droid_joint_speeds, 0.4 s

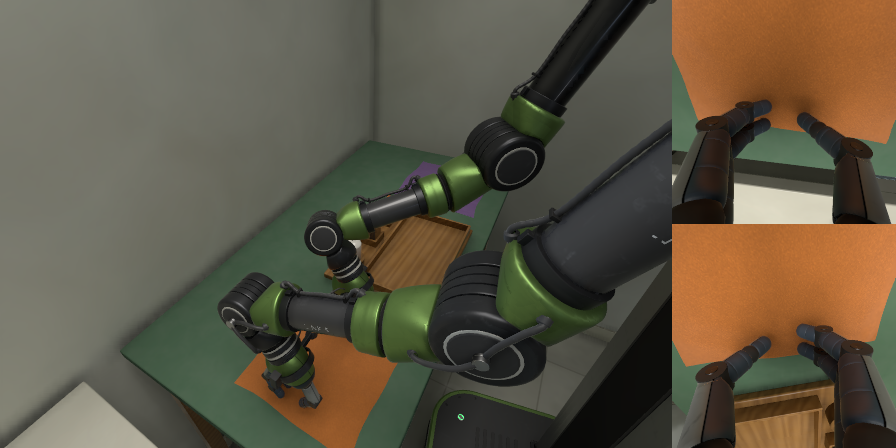R joints -27 20 55 21 -101 39, 464 5 812, 9 -2 -100, 97 -22 10, 28, tips 0 -23 145, 12 22 147, -12 22 147. L joints -4 18 57 -6 -109 -10, 509 202 813, 10 -2 -100, -97 23 -10, 28, tips 0 23 145, 12 -22 147, -12 -22 147. Torso joints 771. Base. Camera 285 469 1467, 31 -73 -61, -93 -35 -5

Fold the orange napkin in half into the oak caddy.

[0.01, 0.01, -0.03, 0.00, 0.01, -0.01, 0.78, 0.000, 0.000, 0.000, 0.000, 0.000, 0.000, 0.000, 0.000, 0.000, 0.00, 0.01, -0.02, 0.00, 0.00, 0.00, 0.78, 0.000, 0.000, 0.000, 0.000, 0.000, 0.000, 0.000, 0.000, 0.000, 0.000, 0.000, 0.000, 0.000]
